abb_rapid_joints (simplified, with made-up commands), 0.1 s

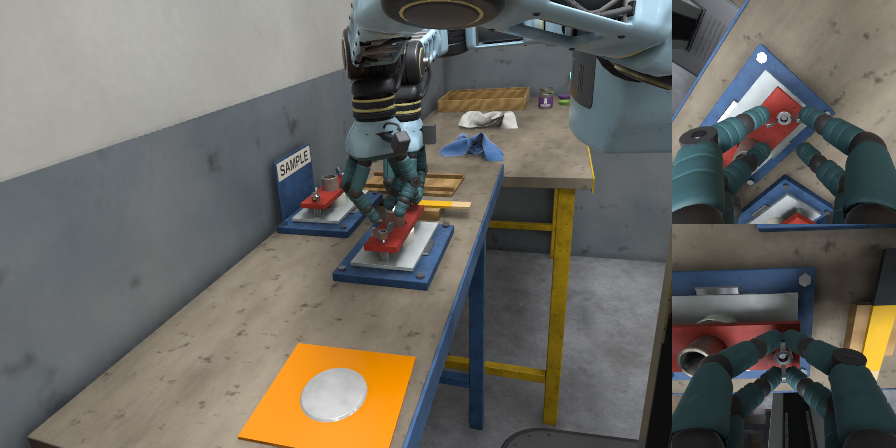R joints 89 21 -95 108 -93 85 4, 384 -5 83, 1 0 -100, -12 -99 0, 0, tips 19 -8 130, 19 6 131, -19 7 130, -19 -7 130. L joints 115 44 -117 120 -79 73 106, 397 142 114, 0 0 -100, 82 58 -1, 23, tips 19 20 131, 19 -20 131, -19 -20 131, -19 20 131. Torso joints 690. Base. Camera 235 839 378, 30 -88 -37, -95 -28 -10
T_ROB_R: MoveAbsJ [89.4,20.5,-95.4,107.6,-92.8,84.9,4.0], v10, fine, tool0;
T_ROB_R: g_MoveTo 0.0;
T_ROB_R: Set_thumb [18.8,-8.0,130.0];
T_ROB_R: Set_index [18.6,6.1,130.9];
T_ROB_R: Set_middle [-18.6,6.8,130.4];
T_ROB_R: Set_ring [-18.6,-7.4,130.3];
T_ROB_L: MoveAbsJ [114.8,44.2,-117.0,120.3,-78.8,73.4,105.6], v10, fine, tool0;
T_ROB_L: g_MoveTo 23.5;
T_ROB_L: Set_thumb [18.8,20.0,130.9];
T_ROB_L: Set_index [18.6,-19.7,130.8];
T_ROB_L: Set_middle [-18.6,-20.0,131.1];
T_ROB_L: Set_ring [-18.6,19.6,131.0];
Set_torso [690.2];
Set_base [0.0,0.0,0.0];

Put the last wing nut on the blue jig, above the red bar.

T_ROB_R: MoveAbsJ [88.5,20.7,-95.2,107.5,-93.4,84.7,22.8], v40, fine, tool0;
T_ROB_R: Set_thumb [18.8,6.5,122.3];
T_ROB_R: Set_index [18.6,-17.0,117.9];
T_ROB_R: Set_middle [-18.6,-14.1,118.4];
T_ROB_R: Set_ring [-18.6,13.4,118.4];
T_ROB_L: g_MoveTo 23.7;
T_ROB_L: Set_thumb [18.8,19.7,131.4];
T_ROB_L: Set_index [18.6,-20.0,130.9];
T_ROB_L: Set_middle [-18.6,-20.3,131.2];
T_ROB_L: Set_ring [-18.6,19.7,130.9];
